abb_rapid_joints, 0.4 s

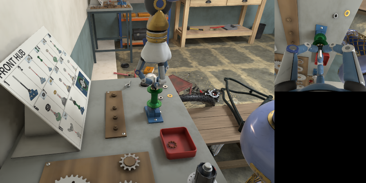R joints 87 29 54 110 -28 55 -166, 361 -293 126, 0 0 -100, -83 56 0, 15, tips 0 -15 133, 13 7 133, -14 8 133. Torso joints 489. Base. Camera 619 215 451, -31 -79 -53, -93 37 -1
MoveAbsJ [86.7,28.7,53.6,110.0,-28.3,55.4,-166.1], vmax, fine, tool0;
g_MoveTo 15.2;
Set_thumb [0.0,-15.3,132.8];
Set_index [13.4,7.4,132.8];
Set_middle [-14.0,8.2,132.5];
Set_torso [488.9];
Set_base [0.0,0.0,0.0];

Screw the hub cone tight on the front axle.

MoveAbsJ [83.4,26.9,49.0,109.9,-25.2,54.4,-150.6], vmax, fine, tool0;
g_MoveTo 0.0;
Set_thumb [0.0,-13.1,131.7];
Set_index [8.7,5.1,131.2];
Set_middle [-10.7,5.8,131.1];
Set_base [-0.2,0.0,0.0];
